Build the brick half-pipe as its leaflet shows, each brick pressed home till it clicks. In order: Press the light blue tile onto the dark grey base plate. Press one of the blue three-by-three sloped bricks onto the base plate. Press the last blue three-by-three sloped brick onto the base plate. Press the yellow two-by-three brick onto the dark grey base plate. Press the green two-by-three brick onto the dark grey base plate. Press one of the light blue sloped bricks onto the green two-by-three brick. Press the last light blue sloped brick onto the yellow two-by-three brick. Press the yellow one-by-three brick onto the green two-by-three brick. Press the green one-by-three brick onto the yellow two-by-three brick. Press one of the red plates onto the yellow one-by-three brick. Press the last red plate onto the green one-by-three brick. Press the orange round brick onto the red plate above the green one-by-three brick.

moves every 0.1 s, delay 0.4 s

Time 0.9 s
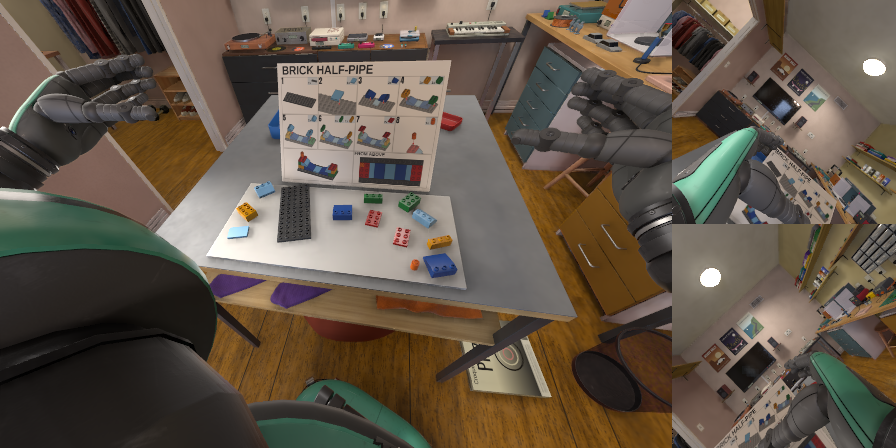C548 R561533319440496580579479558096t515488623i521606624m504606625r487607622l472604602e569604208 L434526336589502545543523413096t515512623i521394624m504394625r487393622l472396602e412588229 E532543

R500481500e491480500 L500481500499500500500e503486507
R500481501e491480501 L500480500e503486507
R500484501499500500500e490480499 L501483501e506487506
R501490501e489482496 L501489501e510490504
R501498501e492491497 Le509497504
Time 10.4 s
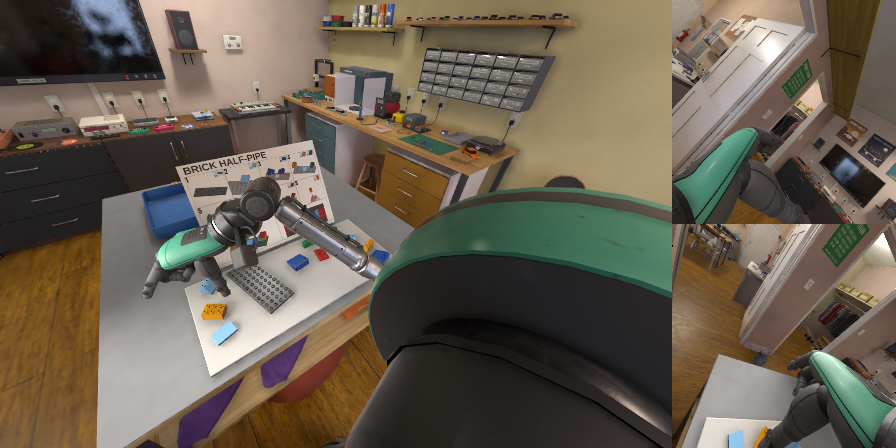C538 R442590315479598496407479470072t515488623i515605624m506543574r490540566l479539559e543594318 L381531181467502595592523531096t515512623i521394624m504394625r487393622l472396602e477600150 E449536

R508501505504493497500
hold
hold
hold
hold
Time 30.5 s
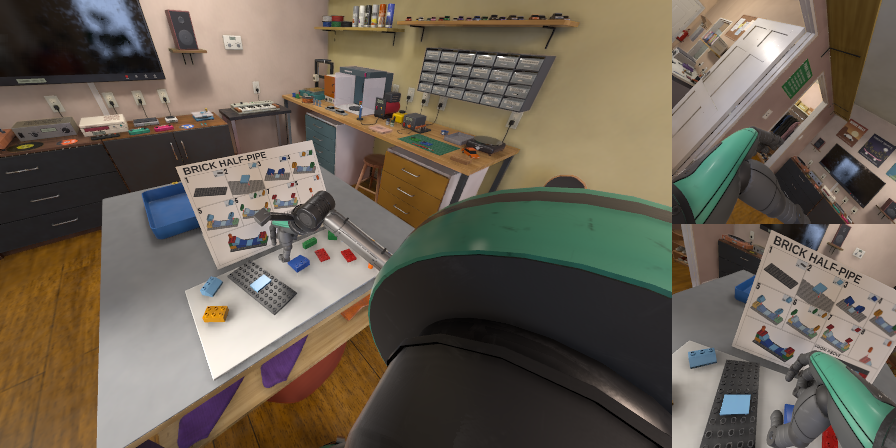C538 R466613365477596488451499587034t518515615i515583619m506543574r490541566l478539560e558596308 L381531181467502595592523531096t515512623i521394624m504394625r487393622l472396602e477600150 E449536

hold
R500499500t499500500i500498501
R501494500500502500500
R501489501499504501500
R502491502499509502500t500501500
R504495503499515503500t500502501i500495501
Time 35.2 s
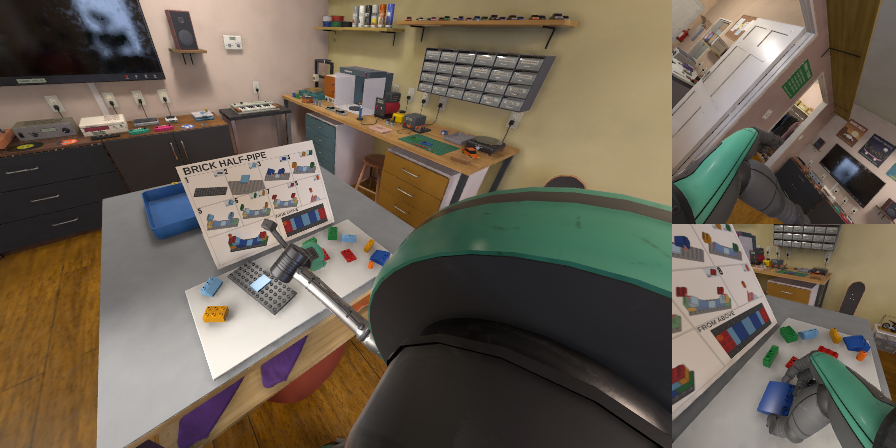C538 R480631373463586537572501570030t515515624i515577626m506544574r490540566l479539559e545608286 L381531181467502595592523531096t515512623i521394624m504394625r487393622l472396602e477600150 E449536

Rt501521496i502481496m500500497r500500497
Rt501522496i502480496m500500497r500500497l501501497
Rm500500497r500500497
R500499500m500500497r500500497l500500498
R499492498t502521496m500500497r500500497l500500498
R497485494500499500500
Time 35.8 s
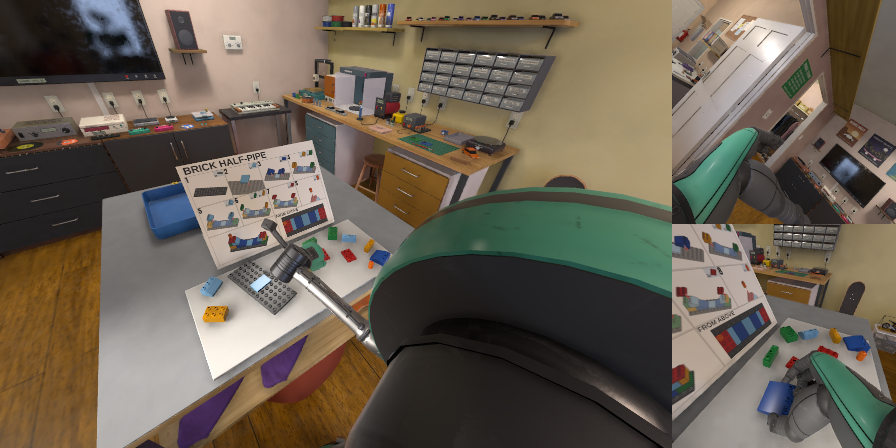C538 R480631373463586537572501570027t515517624i515574625m506544571r490540563l479539557e545608286 L381531181467502595592523531096t515512623i521394624m504394625r487393622l472396602e477600150 E449536

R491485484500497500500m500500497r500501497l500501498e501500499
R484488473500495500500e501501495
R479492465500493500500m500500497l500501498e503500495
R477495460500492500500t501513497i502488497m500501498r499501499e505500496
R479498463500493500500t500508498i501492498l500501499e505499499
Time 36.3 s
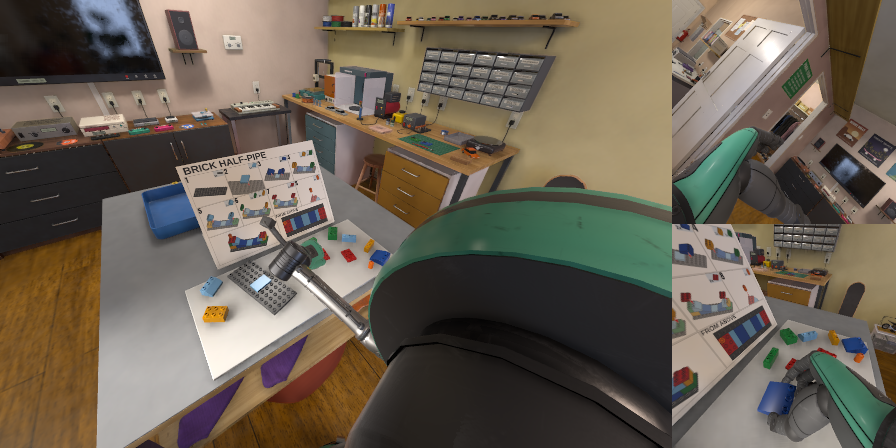C538 R479628372463585537571501570026t515518624i514574625m506544567r491540559l479540554e544608286 L381531181467502595592523531096t515512623i521394624m504394625r487393622l472396602e477600150 E449536

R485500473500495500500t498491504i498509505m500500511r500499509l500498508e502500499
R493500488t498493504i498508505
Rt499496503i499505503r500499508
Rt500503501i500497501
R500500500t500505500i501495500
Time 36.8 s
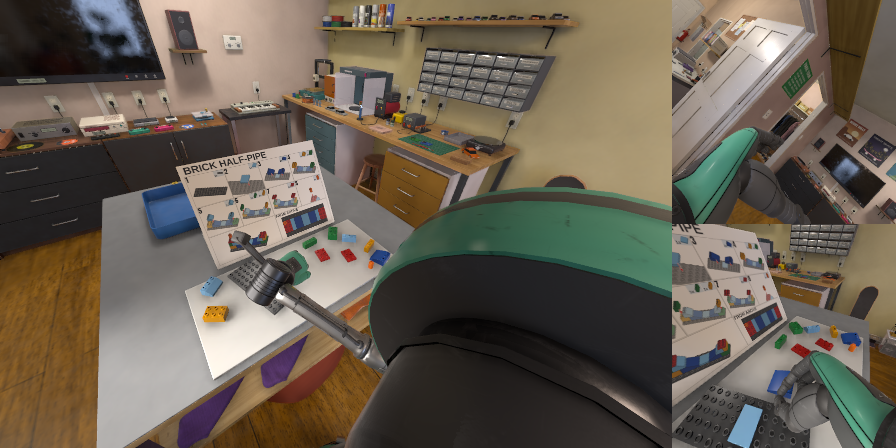C538 R469624355460585533563500577000t517540620i517553621m506544563r490542557l478541551e546608284 L381531181467502595592523531096t515512623i521394624m504394625r487393622l472396602e477600150 E449536

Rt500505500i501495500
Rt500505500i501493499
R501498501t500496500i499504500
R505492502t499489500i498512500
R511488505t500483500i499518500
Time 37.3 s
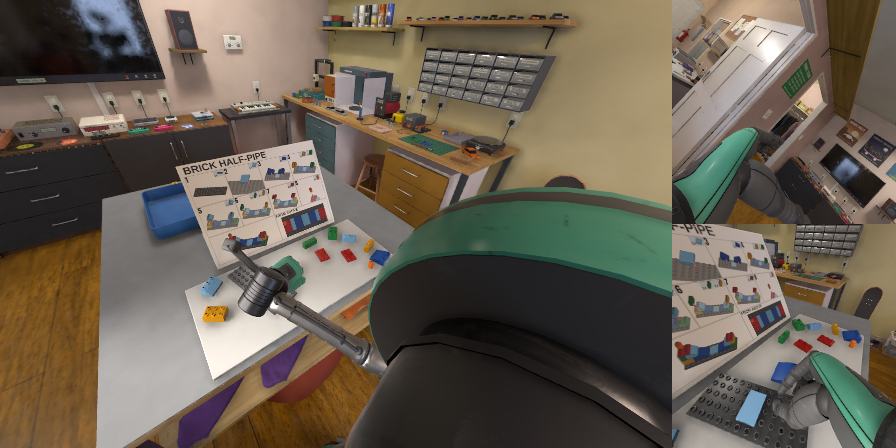C538 R467624350459585531561500579000t515536624i516557626m506544574r490540566l478539559e547608284 L381531181467502595592523531096t515512623i521394624m504394625r487393622l472396602e477600150 E449536

R523490509t500482500i499519500
R534494514t500482500i499518500
R543498518500499500500i500512500e537490497
R549500520e541487495
R551501520e540485491
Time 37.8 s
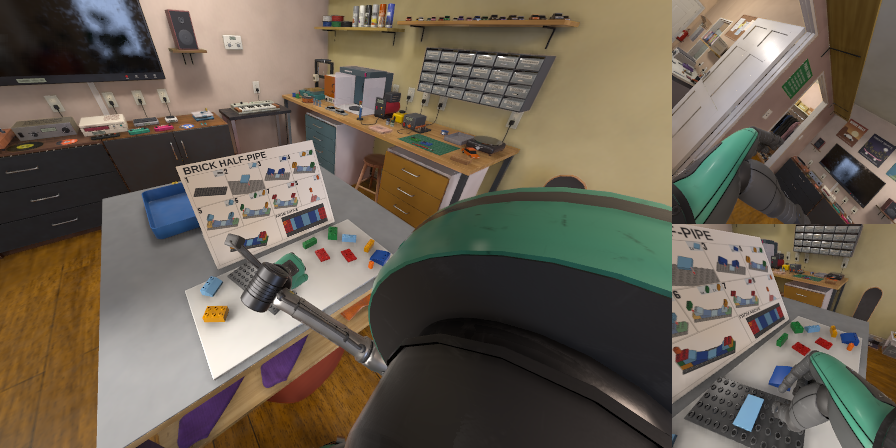C538 R469621351459585531561500579009t515530625i515564626m506544574r490540566l478539559e548608284 L381531181467502595592523531096t515512623i521394624m504394625r487393622l472396602e477600150 E449536

R550502520500499500500e536484489
R550502520e533483487
R551502520e529482487
R551503521500500500500e526482487
R551503521e523482488
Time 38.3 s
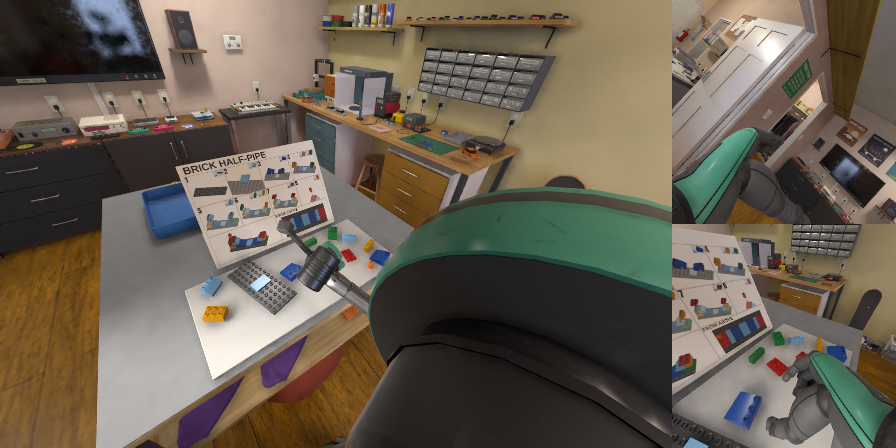C538 R492620361458585531560500580036t515512625i515582626m506544574r490540566l478539559e567602281 L381531181467502595592523531096t515512623i521394624m504394625r487393622l472396602e477600150 E449536

R550503520500500500500e520483490
R548504519e517484492
R543504517500500499500
R535503514
R525504510500500500500
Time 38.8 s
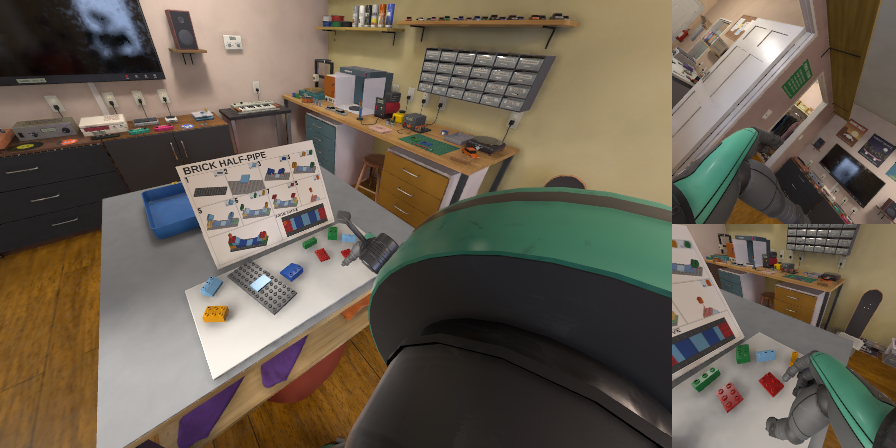C538 R520621372457585530558501581036t515512625i515582626m506544574r490540566l478539559e583592275 L381531181467502595592523531096t515512623i521394624m504394625r487393622l472396602e477600150 E449536

R516503507
R508502503
hold
hold
hold
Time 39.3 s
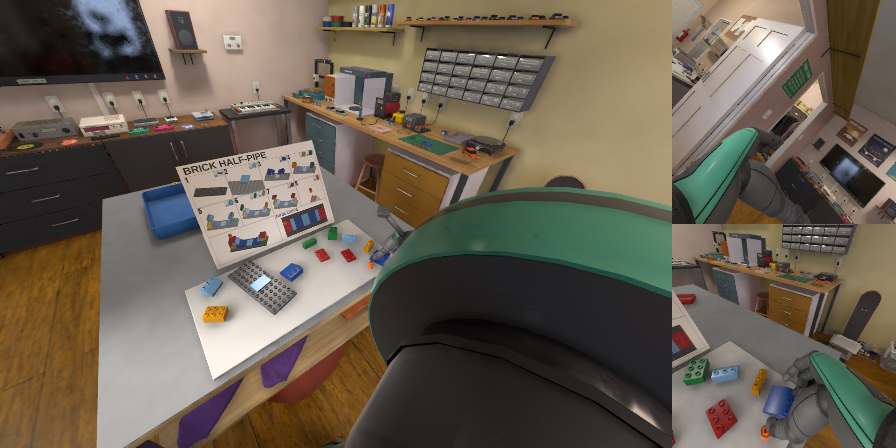C538 R539623381458586529558501582036t515512625i515582626m506544574r490540566l478539559e590586272 L381531181467502595592523531096t515512623i521394624m504394625r487393622l472396602e477600150 E449536

hold
R498504500501499500500
R497508500
R498511501500499499500
R499511501
R499509500e500501500
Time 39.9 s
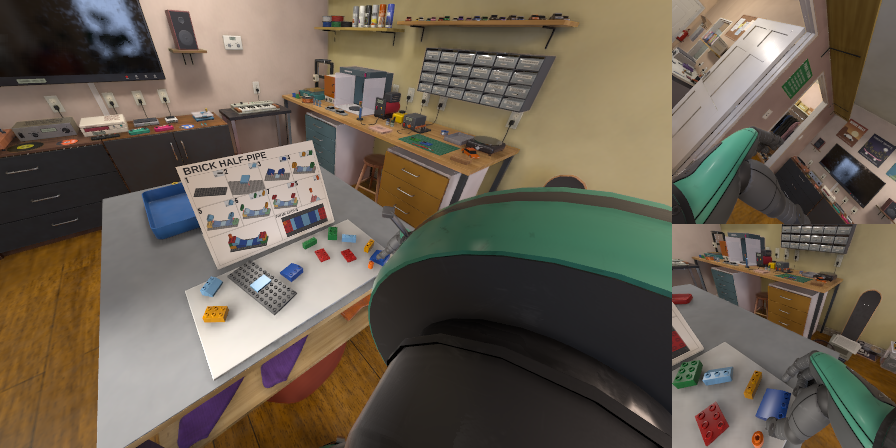C538 R543624382458586529558501582036t515512625i515582626m506544574r490540566l478539559e590585272 L381531181467502595592523531096t515512623i521394624m504394625r487393622l472396602e477600150 E449536

R499507500501500500500e500500499
R500505500
hold
R500501500
Rt500505500i499498500
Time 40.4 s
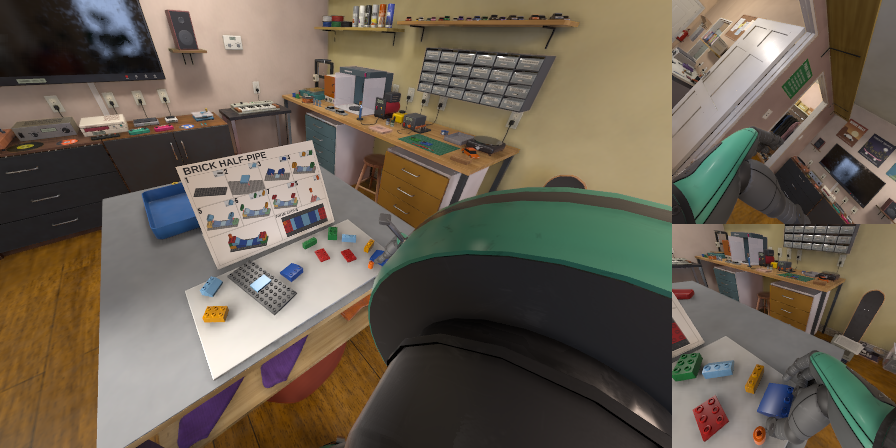C538 R542629382458586529557500583036t515512625i515582626m506544574r490540566l478539559e589587272 L381531181467502595592523531096t515512623i521394624m504394625r487393622l472396602e477600150 E449536

Rt500507500i499496500
Ri500495500
Rt500504500i500495500
Rt500504500i500494500
Rt501506499i501493499m500500499r500500499
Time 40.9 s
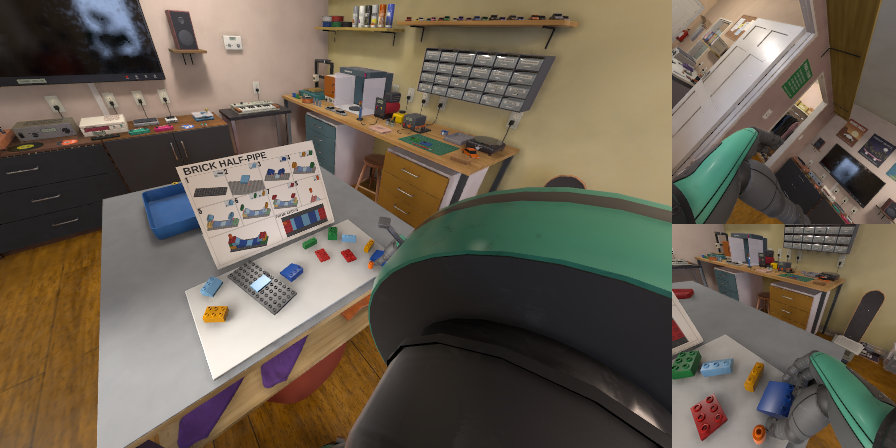C538 R542631382458586530557499582035t515513625i515582626m506544574r490540566l478539559e589587272 L381531181467502595592523531096t515512623i521394624m504394625r487393622l472396602e477600150 E449536

Rt501514497i502486497m500500497r500500497l501500497
Rt502521495i503480495
Ri502481496m500500497r500500497
R500500500t502521496i502480496m500500497r500500497l501501498
Rm500500497l501501498
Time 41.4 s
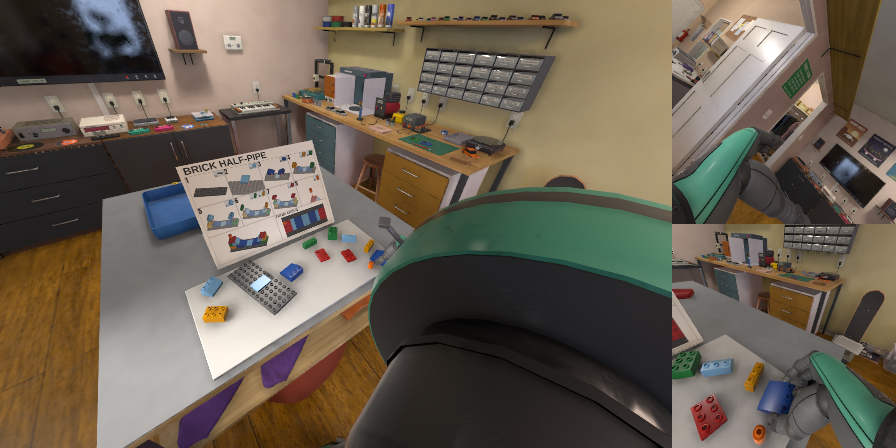C538 R542630382458586530557499582027t515518625i515577626m506544574r490540566l478539559e589587272 L381531181467502595592523531096t515512623i521394624m504394625r487393622l472396602e477600150 E449536

Rm500500497r500500497l500501498
R500498500
R499492500m500500497r500501497l500500498
R497484499
R488480494m500500497r500501498l500501498
R477480489
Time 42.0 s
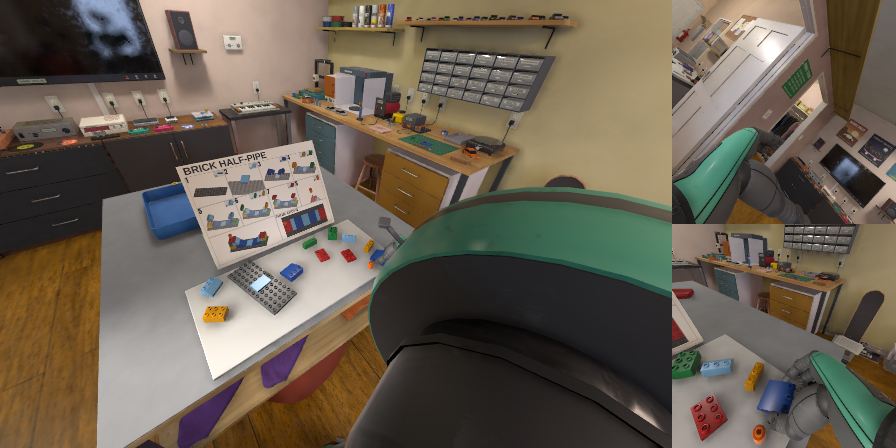C538 R542631382458586530557499582026t515519624i515576625m506544568r490540561l479540555e589587272 L381531181467502595592523531096t515512623i521394624m504394625r487393622l472396602e477600150 E449536

R465486485m500501498r500501498l500501498e493508504
R457492481e489512506
R453496479e485514507
R452498479499501500500m500500499r499502499e482516508
R452500479e479517509
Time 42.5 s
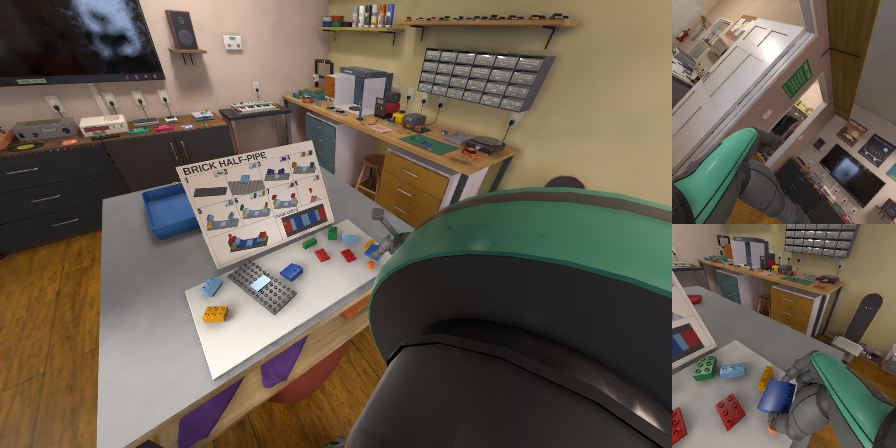C538 R534622379458586530557499582026t515519624i515576625m506544564r490541557l478541552e588587272 L381531181467502595592523531096t515512623i521394624m504394625r487393622l472396602e477600150 E449536

R453501479e477516510
R453501479e476516510
R453502478e473516510
R452503478e470516509
R452502479500500501500e467515508
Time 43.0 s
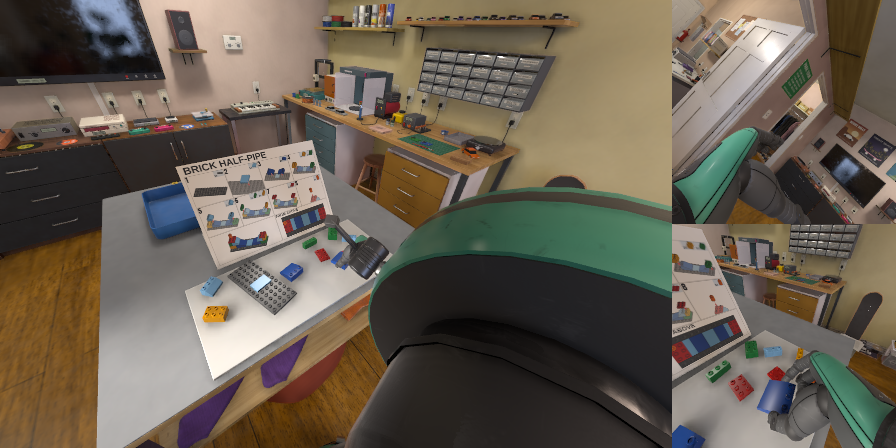C538 R509621367459586530558499582026t515519624i515576625m506545563r490543556l478542551e579595276 L381531181467502595592523531096t515512623i521394624m504394625r487393622l472396602e477600150 E449536

R454503479e465514506
R456504480e465512504
R461504482e468509502
R468505485500500500500e474505500
R478507490e483503499
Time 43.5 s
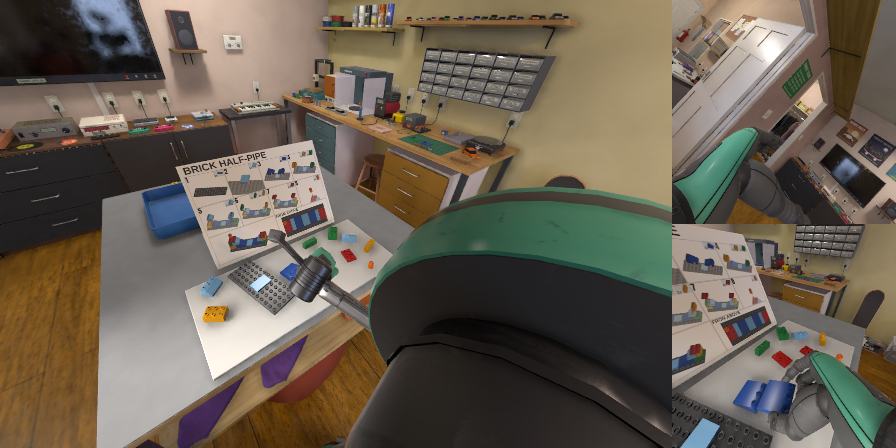C538 R483622355458586530558500581026t515519624i515576625m506545563r490543556l478542551e563604281 L381531181467502595592523531096t515512623i521394624m504394625r487393622l472396602e477600150 E449536

R487508495
R495506498
R499501499
hold
hold
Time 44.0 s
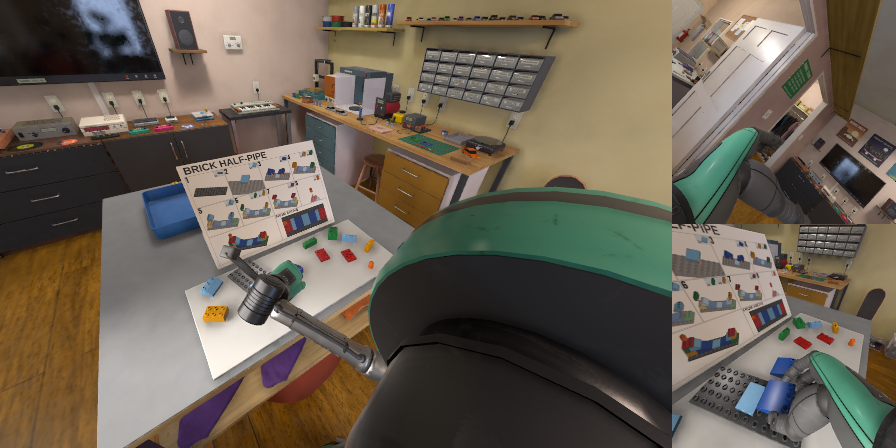C538 R466625347458586531559500581026t515519624i515576625m506545563r490543556l478542551e548608282 L381531181467502595592523531096t515512623i521394624m504394625r487393622l472396602e477600150 E449536

R500501501498500500500
R499502501497501499500
R499503501
R500505500
R500504500
R500502501
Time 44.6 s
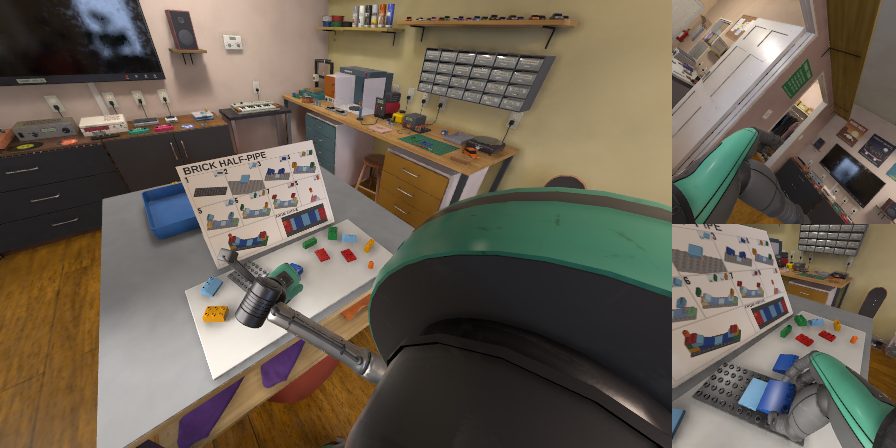C538 R465626346458586530559500581026t515519624i515576625m506545563r490543556l478542551e547608281 L381531181467502595592523531096t515512623i521394624m504394625r487393622l472396602e477600150 E449536

R499501501
R498501501
hold
R499500499
R500500500
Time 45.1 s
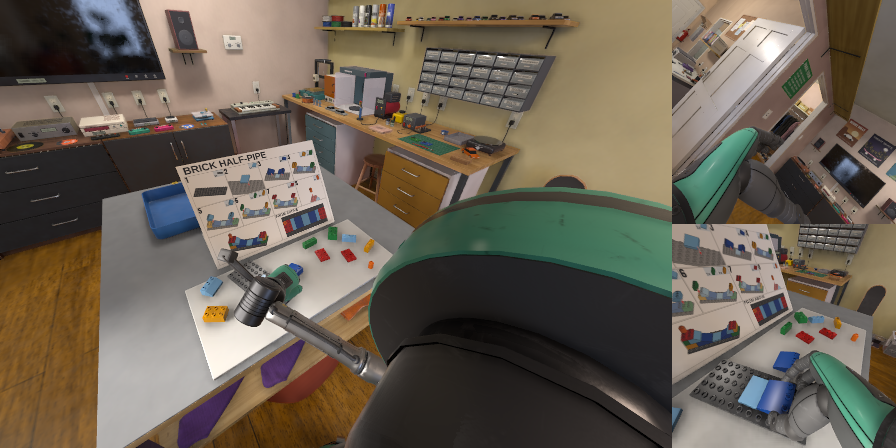C538 R465628347459587528559502581026t515519624i515576625m506545563r490543556l478542551e546609281 L381531181467502595592523531096t515512623i521394624m504394625r487393622l472396602e477600150 E449536

R502501502
R502502502
R501502499
hold
R500502499
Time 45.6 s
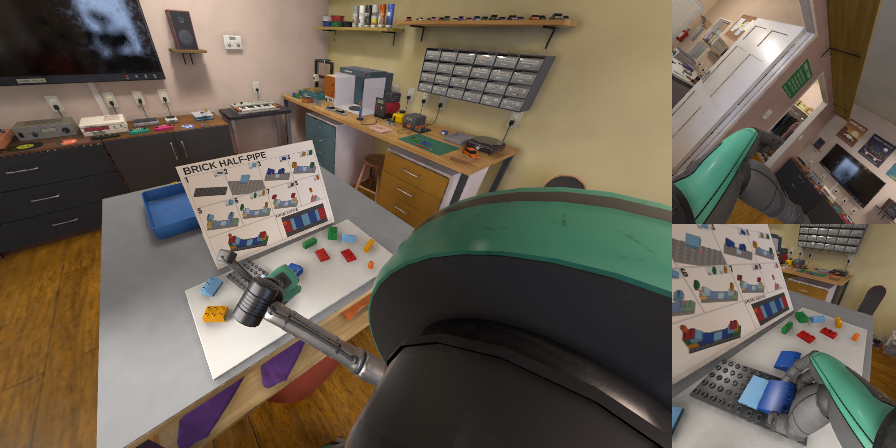C538 R464629347459587528559502581026t515519624i515576625m506545563r490543556l478542551e545609281 L381531181467502595592523531096t515512623i521394624m504394625r487393622l472396602e477600150 E449536

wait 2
R500503499t503530491i503470492
R500504499t503535488i504466489
R500507498t503536488i504465489
R501510498i504464488
R501513498i502464488
R500516498
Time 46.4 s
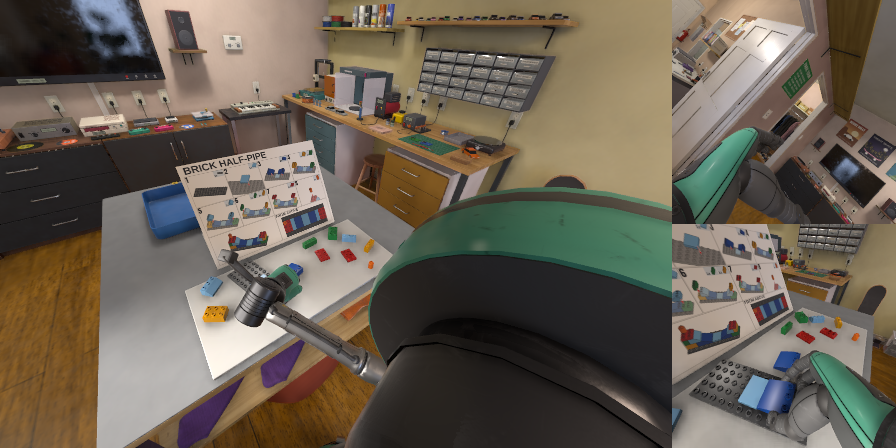C538 R465629347459587529559501581026t516520624i516576625m506545563r490543556l478542551e546609281 L381531181467502595592523531096t515512623i521394624m504394625r487393622l472396602e477600150 E449536

R500516498500499498500
R501517497500500497500
R501518498501501496500
R500517498502501494500
hold
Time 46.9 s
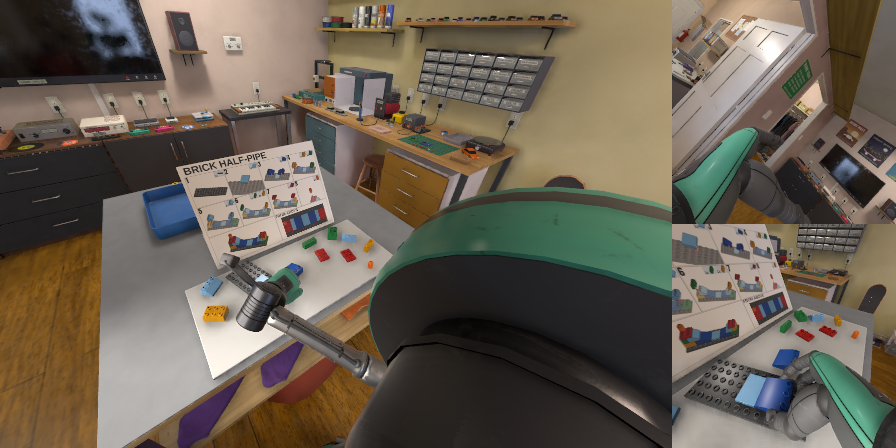C537 R465630347458586530559501581025t519521624i517577625m506545563r490543556l478542551e546609281 L381531181467502595592523531096t515512623i521394624m504394625r487393622l472396602e477600151 E449536

hold
hold
hold
R501510500496502499500t499516496i502479496
R500503501494502501500t499500500i500499500e496501502
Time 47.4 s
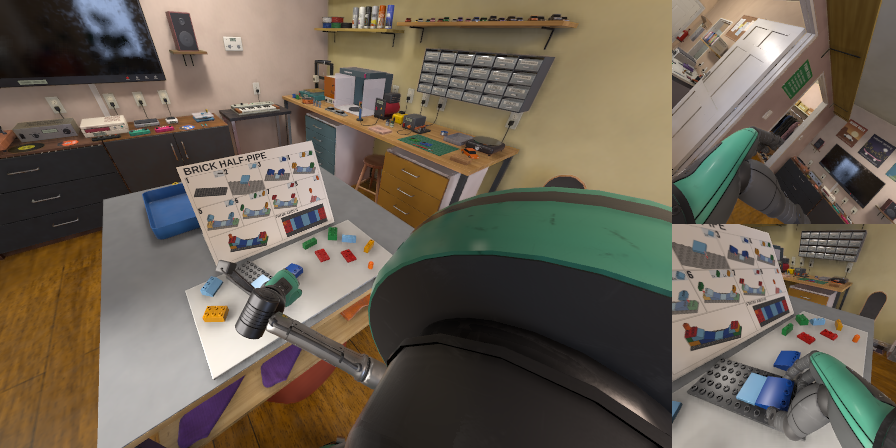C537 R464630346459585533558496582023t520523623i515579626m506545563r490543556l478542551e547608281 L381531181467502595592523531096t515512623i521394624m504394625r487393622l472396602e476600151 E449536

R499501501495502501500t500499500i500501500
R499500501t501499500i500502500
R500500500499501500500t501500500i499502500
R500499500t501499500i499503500
R500495501t501497500i500504500
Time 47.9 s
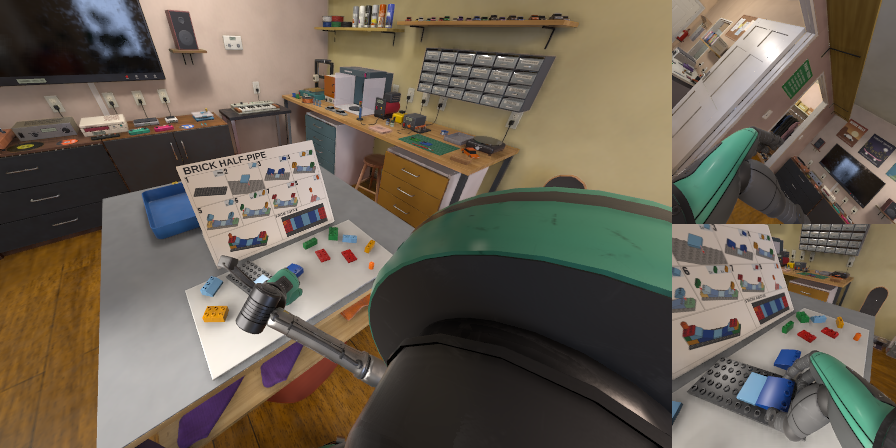C538 R465630346459586529558500581026t519521624i515579626m506545563r490543556l478542551e547608280 L381531181467502595592523531096t515512623i521394624m504394625r487393622l472396602e477599150 E449536

R499490502
R496491506t500499500i501500500e495499512
R492494510t498496500i500497500m500499505r500498504l500499504e493498516
R494497508t496496501i500496500m500499506r500499503l500499503
Rt496496501m500500506r500498507l501498506
